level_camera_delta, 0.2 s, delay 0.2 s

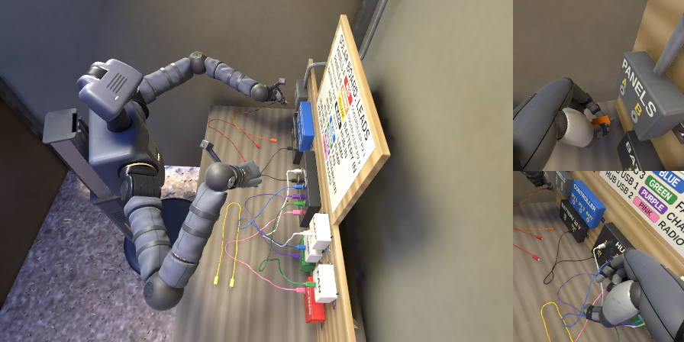R -12 753 476, -14 97 21, 83 0 56, 24, tips 15 20 125, 15 74 125, 7 43 74, -10 40 66, -21 39 60. L 176 913 1030, 63 77 4, 7 0 -100, 0, tips 16 -36 124, 16 -58 126, 7 -45 63, -10 -43 56, -22 -42 51. Base. Camera 1116, 4 83 56, 100 -5 0

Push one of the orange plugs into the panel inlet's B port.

R500500500500500500499t500500500i500500500m500500500r500500500l500501500 L517504500500500499499t503472487i506530485m500500500r500499500l501501500 B500500500
